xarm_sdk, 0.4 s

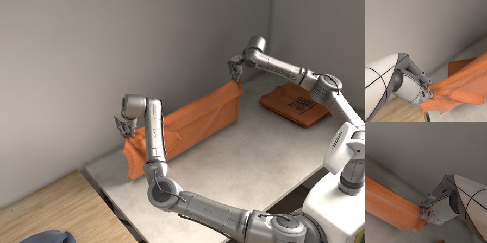R 839 -294 277, 1 0 -100, 100 0 1, 0, tips 17 41 135, 26 54 136, 6 56 136, -11 51 132. L 834 309 278, 1 0 -100, -100 -1 -1, 0, tips 17 -39 135, 26 -54 136, 6 -55 136, -11 -52 132. Base. Camera -274 799 1195, 66 -45 -60, -61 -79 -8
right.set_servo_cartesian([838.7, -294.0, 276.7, 179.2, 0.0, 90.3])
right.set_gripper_position(0)
right.move_thumb(16.9, 41.3, 134.9)
right.move_index(26.0, 53.9, 135.7)
right.move_middle(6.4, 55.6, 135.8)
right.move_ring(-11.0, 50.9, 131.6)
left.set_servo_cartesian([833.7, 309.1, 277.9, -179.2, -0.2, -89.5])
left.set_gripper_position(0)
left.move_thumb(16.5, -38.5, 134.5)
left.move_index(25.9, -54.3, 135.8)
left.move_middle(5.6, -54.5, 136.1)
left.move_ring(-11.0, -51.8, 131.7)
base.move(0.0, 0.0, 0.0)

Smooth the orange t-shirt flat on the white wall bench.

right.set_servo_cartesian([838.5, -294.0, 273.3, 179.2, 0.0, 90.3])
right.move_thumb(22.6, 83.7, 111.9)
right.move_index(18.3, 30.1, 123.2)
right.move_middle(5.5, 42.8, 128.8)
right.move_ring(-11.0, 51.6, 131.6)
left.set_servo_cartesian([832.8, 309.1, 274.9, -179.2, -0.2, -89.5])
left.move_thumb(22.3, -79.8, 113.0)
left.move_index(18.8, -29.5, 122.8)
left.move_middle(5.4, -40.9, 128.6)
left.move_ring(-11.0, -51.4, 131.6)
